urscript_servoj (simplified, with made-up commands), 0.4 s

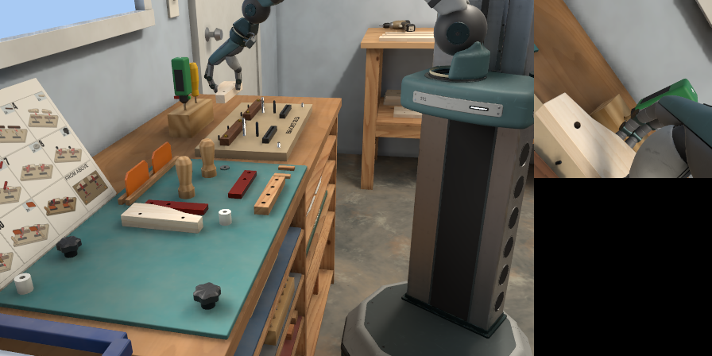R joints 69 35 97 13 -18, 281 -577 950, -18 -5 -98, 57 -82 -6, 47, tips 15 15 124, 24 76 126, 7 78 125. Torso joints 636. Base. Camera 1238 546 1284, -65 -66 -39, -70 71 -3
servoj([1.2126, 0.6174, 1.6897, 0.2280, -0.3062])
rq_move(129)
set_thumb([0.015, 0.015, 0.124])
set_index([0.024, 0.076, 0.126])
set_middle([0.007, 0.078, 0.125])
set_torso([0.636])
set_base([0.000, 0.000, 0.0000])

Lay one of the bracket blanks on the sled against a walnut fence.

servoj([1.1529, 0.7279, 1.6876, 0.1226, -0.2830])
rq_move(168)
set_thumb([0.017, 0.042, 0.118])
set_index([0.023, 0.063, 0.122])
set_middle([0.006, 0.064, 0.121])
set_base([0.000, 0.000, -0.0003])
